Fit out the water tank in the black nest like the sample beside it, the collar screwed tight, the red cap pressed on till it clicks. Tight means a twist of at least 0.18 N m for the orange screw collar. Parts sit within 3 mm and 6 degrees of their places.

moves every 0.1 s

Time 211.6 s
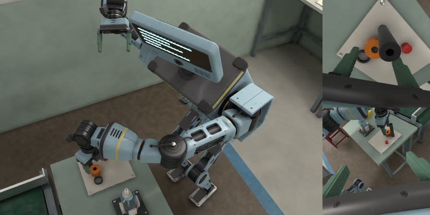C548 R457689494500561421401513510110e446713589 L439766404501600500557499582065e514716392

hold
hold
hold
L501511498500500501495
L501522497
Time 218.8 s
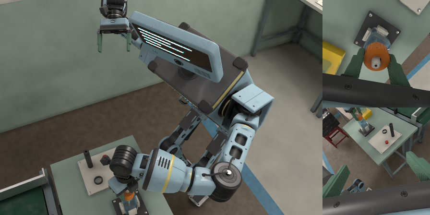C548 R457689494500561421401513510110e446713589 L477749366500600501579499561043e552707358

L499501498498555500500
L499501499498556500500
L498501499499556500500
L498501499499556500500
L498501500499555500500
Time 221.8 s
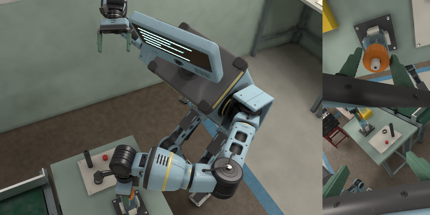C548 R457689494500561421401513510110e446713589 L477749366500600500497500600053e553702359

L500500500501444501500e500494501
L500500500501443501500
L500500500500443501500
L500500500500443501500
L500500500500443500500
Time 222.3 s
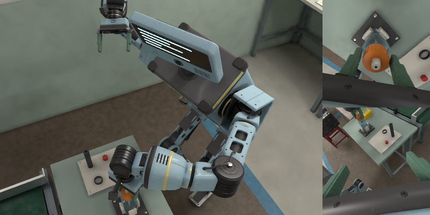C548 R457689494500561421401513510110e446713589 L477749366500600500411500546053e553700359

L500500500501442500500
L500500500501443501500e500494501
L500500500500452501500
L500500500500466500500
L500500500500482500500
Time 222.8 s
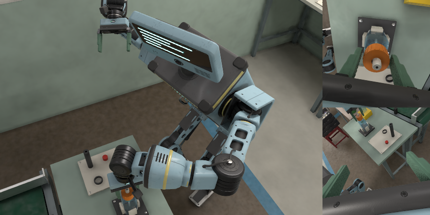C548 R457689494500561420401513510110e446713589 L477749366500600500407500464053e553698359

hold
hold
L500500500500503500460
L500500500500514500460
L500500500500528499460
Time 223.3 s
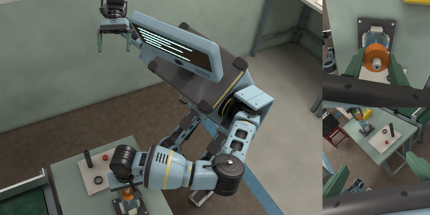C548 R457689494500561421401513510110e446713589 L477749366500600500403500476043e553698359

L500500500500543499490
L500501500500554499490
L500501500500558500490
L500501500499559500500e501503499
L500501500499560499500
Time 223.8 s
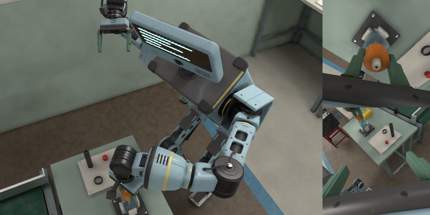C548 R457689494500561421401513510110e446713589 L477749366500600501429499570043e553700359

L500500499499560499500
L500500499499559499500
L500501499499559500500e500501500
L500501499498560500500
L500500499498560500500
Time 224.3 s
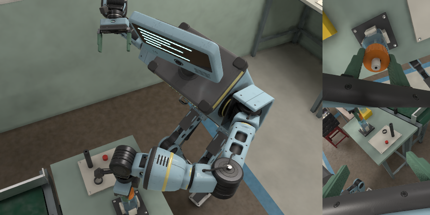C548 R457689494500561420401513510110e446713589 L477749367500600501532499595043e553702359

L500500498498560500500
L499501498499559500500
L499501498498559500500
L499500499498560500500e500501500
L499500499499560501500
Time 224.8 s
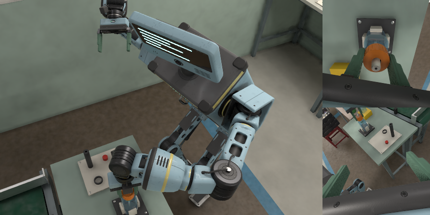C548 R457689494500561421401513510110e446713589 L477750366501600501599499513043e552704358

L499500499499560501500
L499500499499560501500
L498500500499559500500e501501500
L499500500499559500500
L499500500499558500500
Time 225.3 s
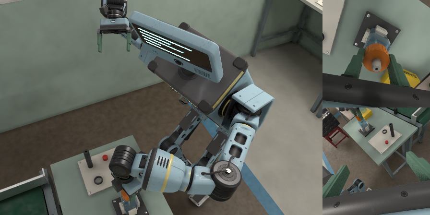C548 R457689494500561420401513510110e446713589 L477750366501600500556500417043e552705358

L499500500499549500500
L499500500500536500500
L499500500500520501500
hold
hold
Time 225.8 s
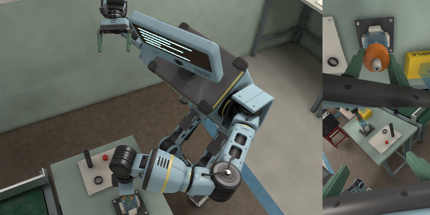C548 R457689494500561421401513510110e446713589 L477750366500600500514500401043e552706358

L500500500500486501510
L500500500500471501500e500496500
L499500500500458501500
L500500500500448501500
L500500500500444501500
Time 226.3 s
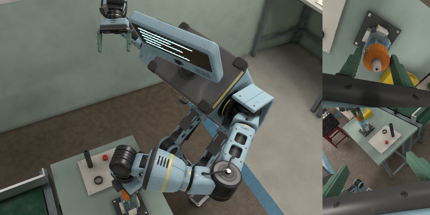C548 R457689494500561421401513510110e446713589 L477750366500600500574500433053e552705358

L500500499501443501500e501495500
L500500500501443501500
L501500500501443501500
L500500500500444500500
L500500500500443500500
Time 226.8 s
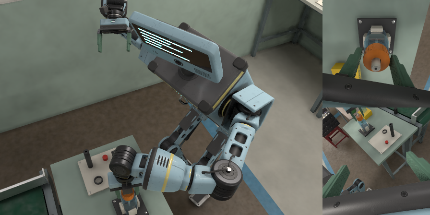C548 R457689494500561421401513510110e446713589 L477750366500600500595500532053e552704358

L500500501500443501500
L500500500501443501500e501495500
L500500500501443501500
L500500500500443501500
L500501500500443501500
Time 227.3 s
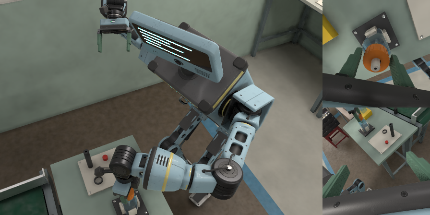C548 R457689494500561420401513510110e446713589 L477750366500600500517500599053e553702359

L500500500500443501500
L500500500501443501500e500495501
L500500500501444501500
L500499500500443500500
L500500500500443500500
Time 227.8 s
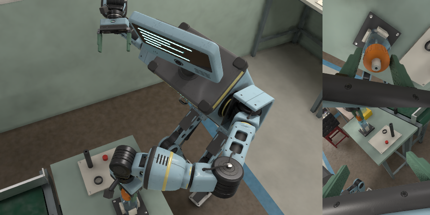C548 R457689494500561421401513510110e446713589 L477750366500600500422500562053e553701359

L500500500500443501500
L500500500501442501500e500494501
L500500500501441501500
L500500500500440501500
L500501500500443500500
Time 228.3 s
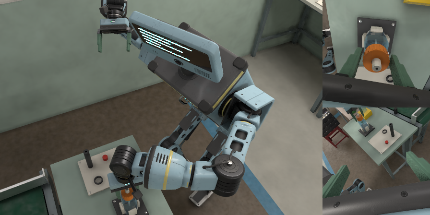C548 R457689494500561421401513510110e446713589 L477750366500600500409500459053e553698359

L500500500501453500500
L500500500500465500500e502495501
L500500500500481500500
hold
hold
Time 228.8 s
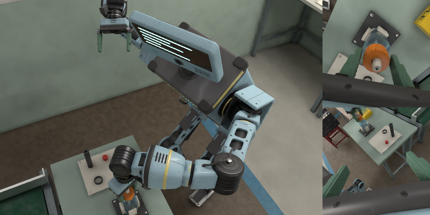C548 R457689494500561420401513510110e446713589 L477750366500600500434500425053e553697360

hold
L500500500500514500460
L500500500500529500460
L501500500500544500460
L500500500499554500490
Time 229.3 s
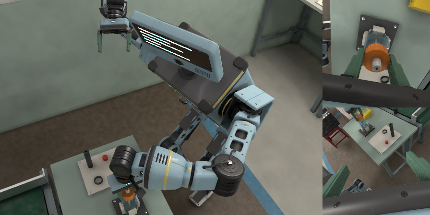C548 R457689494500561421401513510110e446713589 L477750366500600500406500466043e553698359

L500500499499558499490
L500500499499559499490e499502500
L500500499499560499500
L500500499499560500500
L500500499499559500500
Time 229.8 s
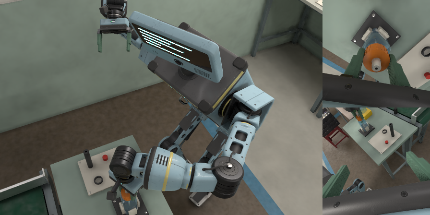C548 R457689494500561421401513510110e446713589 L477750366500600501428499569043e553701359

L500500499499557499500
L500500500499557499500
L500500499499557500500e500499501
L500500499499557500500
L500500499498557500500
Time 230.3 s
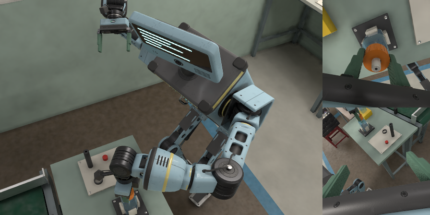C548 R457689494500561421401513510110e446713589 L477750366500600501526499597043e553702358

L500500499498557500500
L500500499499557499500
L499500499499557500500
L499500499499557500500
L499500499499557500500e500501500
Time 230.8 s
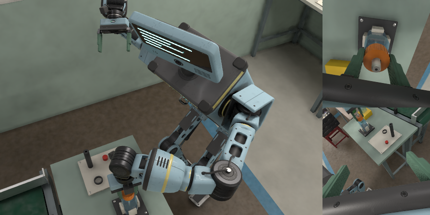C548 R457689494500561421401513510110e446713589 L477750366501600501594499534043e552705358

L499500499499556500500
L499500500499556501500
L499500500499557501500
L499500500499557500500
L499500500499557500500e500499500
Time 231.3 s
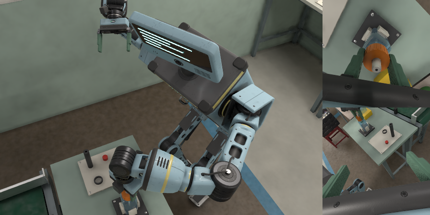C548 R457689494500561421401513510110e446713589 L477750366501600500568500427043e552706358

L500500500499554500500
L500500500500545500500
L500500500500533500500
L500500500500517500500
hold
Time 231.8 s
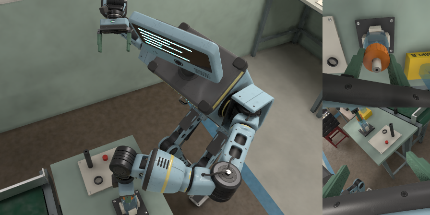C548 R457689494500561421401513510110e446713589 L477750366500600500514500401043e552706358

hold
L500500500499486500510
L500500500500471500500
L500500500500458501500
L500500500500448501500e501496500
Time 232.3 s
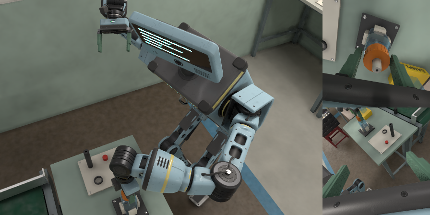C548 R457689494500561421401513510110e446713589 L477751366500600500559500419053e552706358

L500500500500443501500
L500500500501442501500
L500500500501442501500
L500500500501442501500e501496500
L500500500501442501500
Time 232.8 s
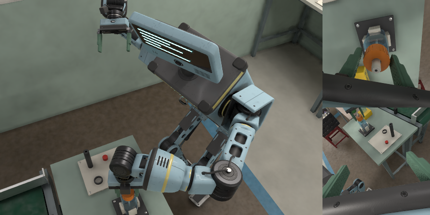C548 R457689494500561421401513510110e446713589 L477750366500600500600500504053e553705358

L500500500500442501500
L500500500500442500500
L500500500501442500500
L500500500501442501500e501495500
L500500500500442501500
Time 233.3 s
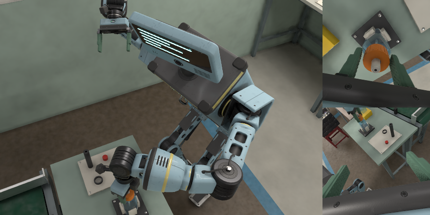C548 R457689494500561420401513510110e446712589 L477750366500600500533500594053e553703358

L500500500500442501500
L500500500500442501500
L500500500500442501500
L500500500501442501500e500494501
L500500500501442501500
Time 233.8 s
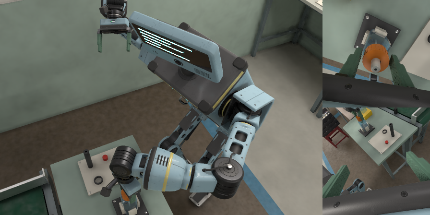C548 R457689494500561420401513510110e446713589 L477750366500600500432500573053e553701359

L500500500500442500500
L500501500500442500500
L500500500500442501500
L500500500501442501500e502493501
L500500500501444501500
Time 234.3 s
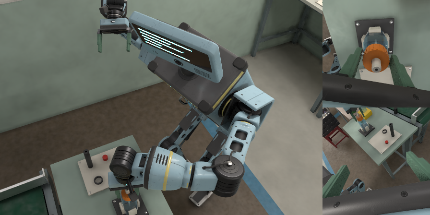C548 R457689494500561421401513510110e446713589 L477751366500600500404500474053e553699359

L500500500500453500500
L500499500500464500500
L500500500500480500500
hold
hold
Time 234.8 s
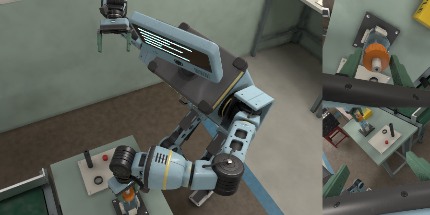C548 R457689494500561421401513510110e446713589 L477750366500600500424500435053e553697359

hold
L500500500500514500460
L500500500500529500460
L500500500500543499460
L500500500500554499490
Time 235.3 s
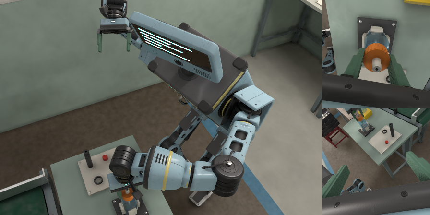C548 R457689494500561421401513510110e446713589 L477750366500600500402500479043e553699359

L500500500500559499490
L501500500499559500490e500502499
L500500499499559500500
L500501499499560499500
L500501499499560499500
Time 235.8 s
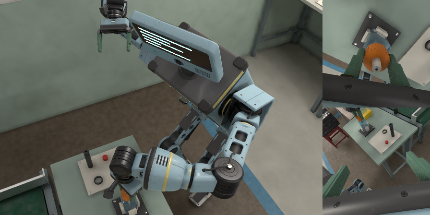C548 R457689494500561420401513510110e446713589 L477750366500600501430499571043e553701359

L500501499499560499500
L500500499499559499500
L500500499498557500500e500499499
L500500499498556500500
L500500499498557500500
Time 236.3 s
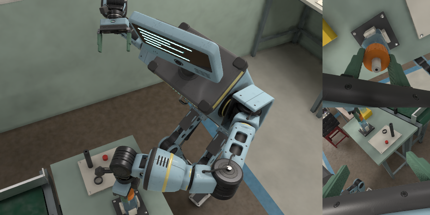C548 R457689494500561421401513510110e446713589 L477751366500600501540499591043e553703358

L500500499499557499500
L500500499499557500500
L499500499499557500500
L499500499499557500500e500501500
L499500499499550500500
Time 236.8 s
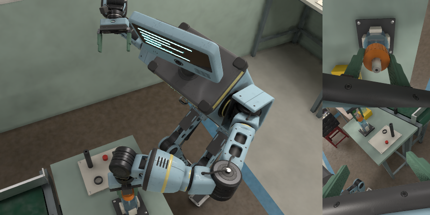C548 R457689494500561421401513510110e446713589 L477751366501600501600499510043e552705358

L499500499499541501500
L499500499499532501500
L499500500499525501500
L499500500499521501500
L499500500500521500500
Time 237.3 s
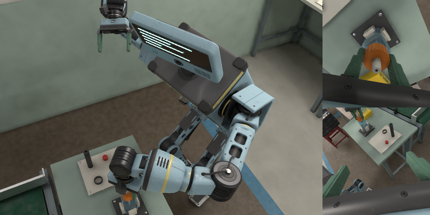C548 R457689494500561421401513510110e446713589 L477751366501600500591499458043e552706358

L499500500500521500500
L500500500500521501500
L500500500500497500500
hold
hold
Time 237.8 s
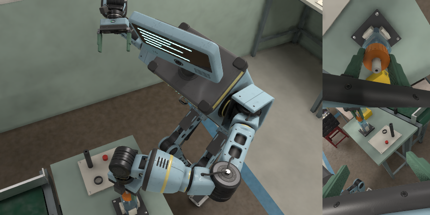C548 R457689494500561421401513510110e446713589 L477751366501600500586499449043e552706358

hold
hold
L500500500500499500512
hold
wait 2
L500498500
